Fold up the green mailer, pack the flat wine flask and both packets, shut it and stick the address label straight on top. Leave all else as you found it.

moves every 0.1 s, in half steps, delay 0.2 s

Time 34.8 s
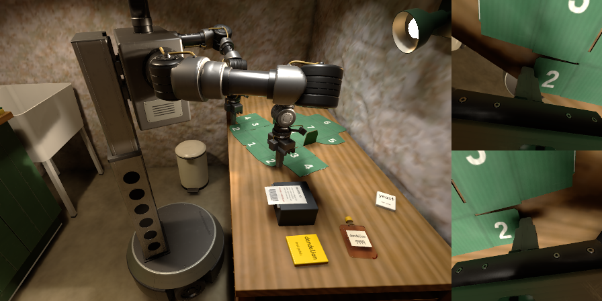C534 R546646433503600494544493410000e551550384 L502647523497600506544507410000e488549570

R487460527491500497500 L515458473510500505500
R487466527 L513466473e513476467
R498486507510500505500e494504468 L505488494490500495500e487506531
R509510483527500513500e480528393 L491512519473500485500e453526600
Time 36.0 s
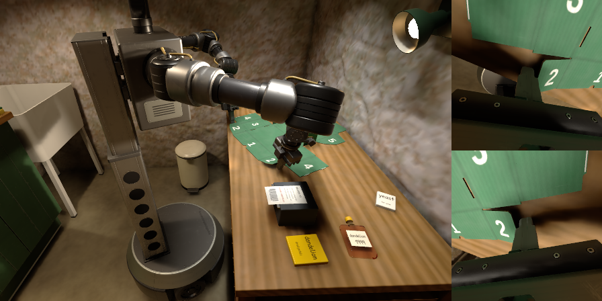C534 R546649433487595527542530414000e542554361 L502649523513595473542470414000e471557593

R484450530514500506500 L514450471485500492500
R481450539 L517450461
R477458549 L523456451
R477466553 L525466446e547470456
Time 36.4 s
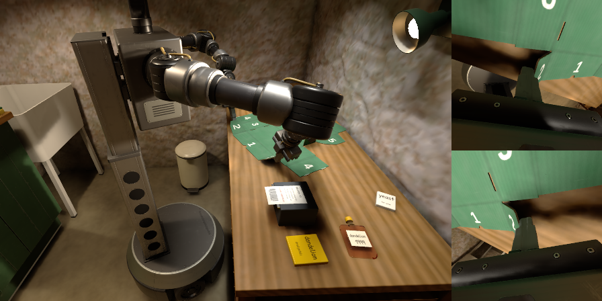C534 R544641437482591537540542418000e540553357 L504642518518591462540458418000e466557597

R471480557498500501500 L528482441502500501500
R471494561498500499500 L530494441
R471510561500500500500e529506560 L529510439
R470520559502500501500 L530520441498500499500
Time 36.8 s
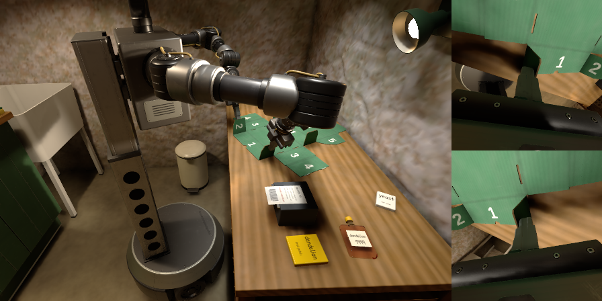C534 R539636448482591537540541418000e543551363 L509636507518591463540459418000e475552589

R474532552 L525532446
R477538547 L521538454
R483538534 L515538466
R488532522 L510532478
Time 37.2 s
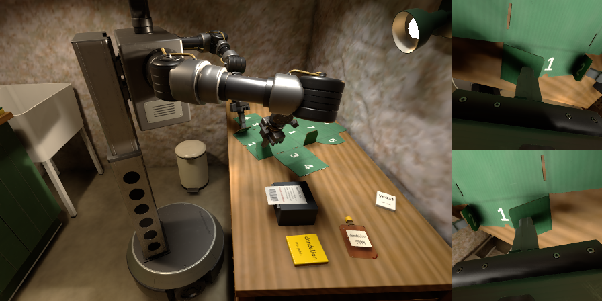C534 R533640459481591537540542418000e548553375 L515640496518591462540458418000e483556579

R495522510 L505522490
R499506502 L501506498500500500500
R507472483498500499500 L491470517502500501500e498468507
R516440464493500496500 L483434539507500504500e494428521
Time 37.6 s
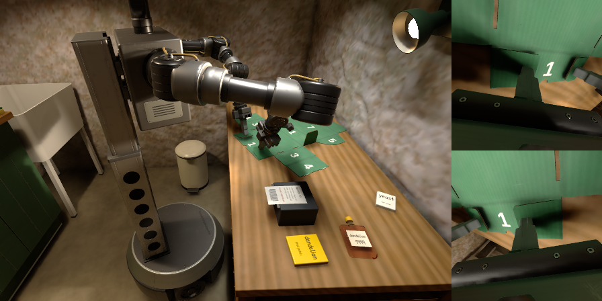C534 R531646463481591538540542419000e549558380 L517646492518591462539458418000e486561573

R521420447485500492500 L482416558517500507500
R517422440478500488516 L490420562524500509518
R504440446474502477500 L523444541533498505500
R493464456472504465540 L559474513539496496540
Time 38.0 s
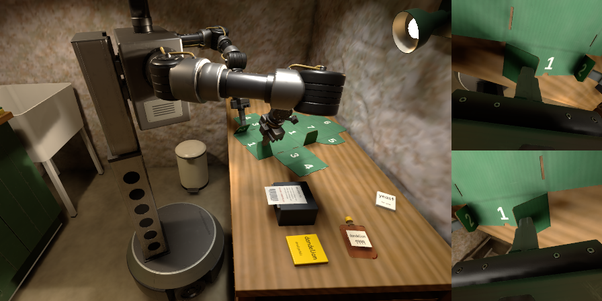C534 R534634456485594532541535416000e549551377 L514634500515594469541465416000e485550576

R480482469473504452500e521440596 L589496483543496489500
R476488476476504449500e520428647 L602504471543496485540
R481492487485502465500e509442625 L601514469541496483529
R493496496493502483500 L592526478535496485540
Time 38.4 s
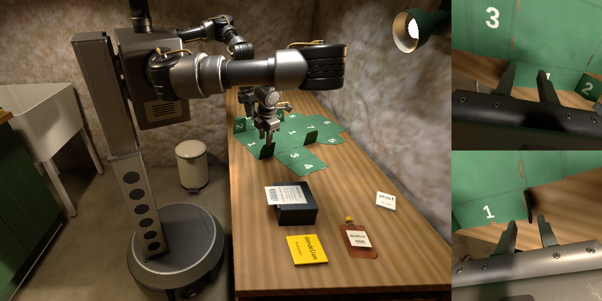C534 R533628448510598515544509411040e550538384 L526629502518598494542486410045e491537562

L577552493522498491534
R499502498500500500500 L561570502511498495500
L536556510
L513524509501500498500
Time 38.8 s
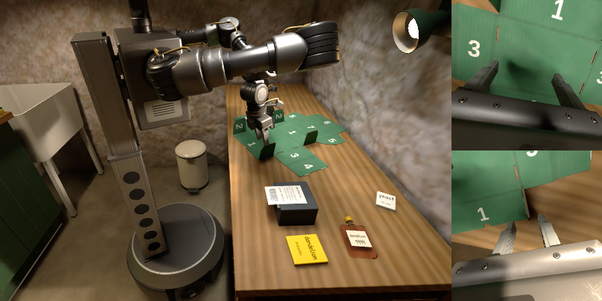C534 R531627446522597510544499410040e551531400 L544636499526596514544501410100e499539536

hold
hold
hold
R508520500500500500496 L504524501
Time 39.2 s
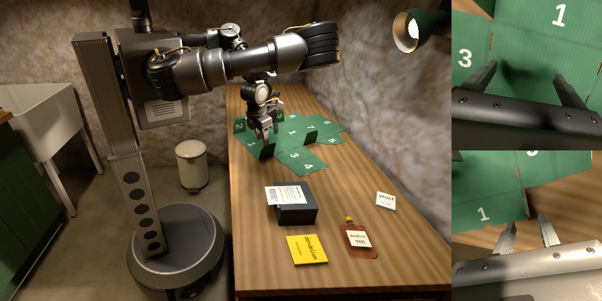C534 R531627447522597510544499410040e551531400 L546641500527595515544502410100e499545534

R511538503502500499486 L505544503499500498500
R511548503 L502548501e499544498
R509542503500500500480 L502534499e500538500
R507530502500500500500 L498528499e499534502
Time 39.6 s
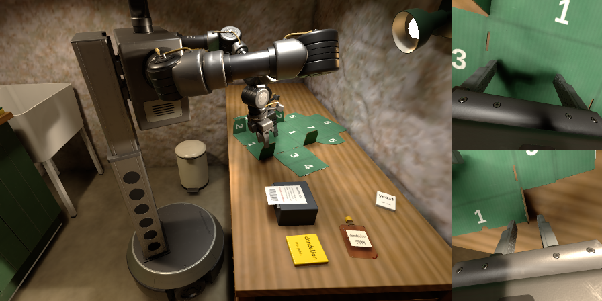C534 R532632447522597511544500410029e552535399 L547646500527595515544501410100e500548533

R503516503 L498528501e499528498
R502508501 L498530501e501522489
hold
R506504500501500502484
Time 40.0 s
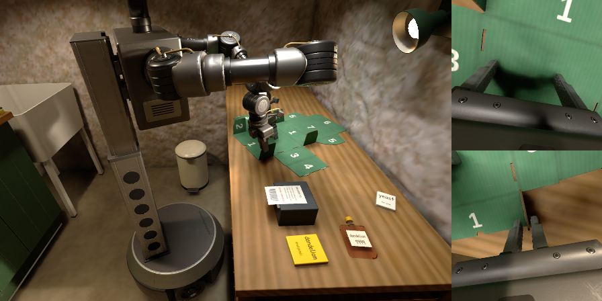C534 R533637447522597511544500410016e553541399 L547649500529595514544500410100e499553534

hold
hold
R507502496
R511500496496500501500
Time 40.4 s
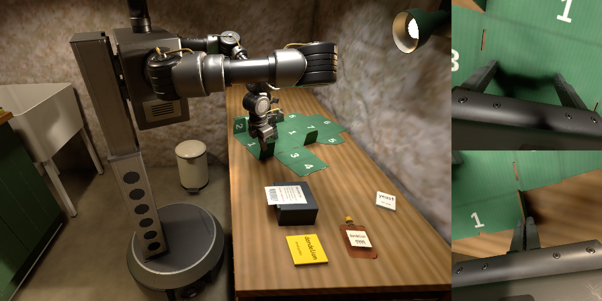C534 R533637448521597512544502410002e553542398 L547649500529595514544500410100e499553534

R516494499493500504500
R526486504492500507500
R537480512491500511500
R546476519491502511500
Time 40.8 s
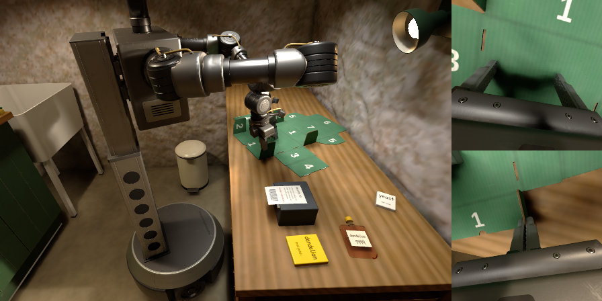C534 R533636448518598510544502410002e552541397 L547649500529595514544500410100e499553534

R549478525491502511500
R551482528493502511500 L494530502501506504500
R556486531495502512500
R556496533495502512500
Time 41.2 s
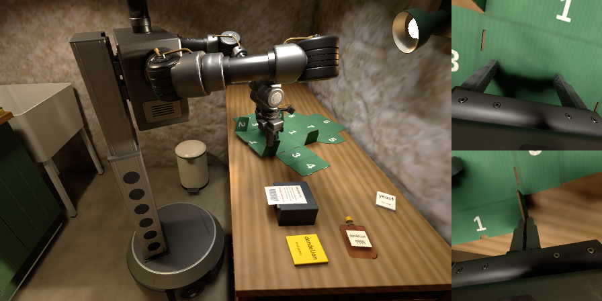C534 R539633451506600503544500410002e552538397 L548649500529594515546500411100e500553534

R556504533495502512500e502496533 L495530504
R554514532495502512500
R551520530495502512500
R548528527493502512500
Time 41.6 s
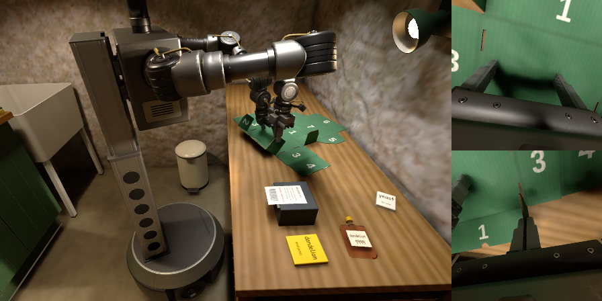C534 R548631455494600497544500410002e552536402 L548649500530594515546500411100e500553533

R546536526493502512500
R543544524494502514500
R538550522494502514500
R528546516497502509500
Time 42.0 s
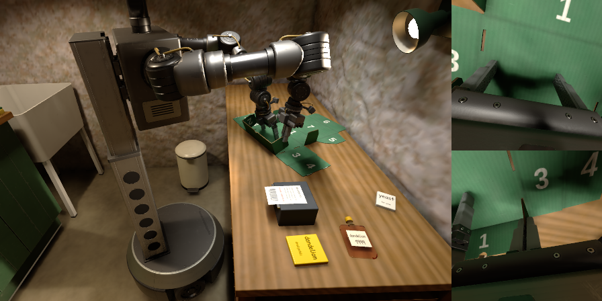C534 R555634459483598491545500411002e552538412 L548649500530594515546500411100e500553533

L495530504
R505522503502502499521
hold
hold
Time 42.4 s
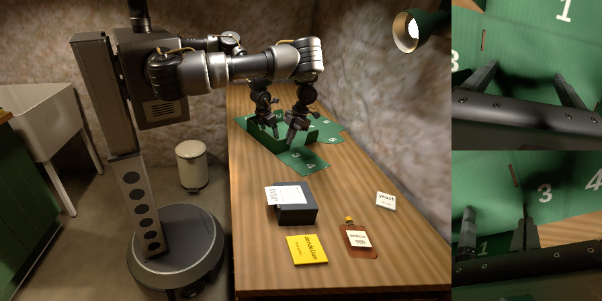C534 R560639461475596488544500410002e552543422 L548649500530594515546500411100e500553533

R503512503
hold
hold
R505498503501502498516
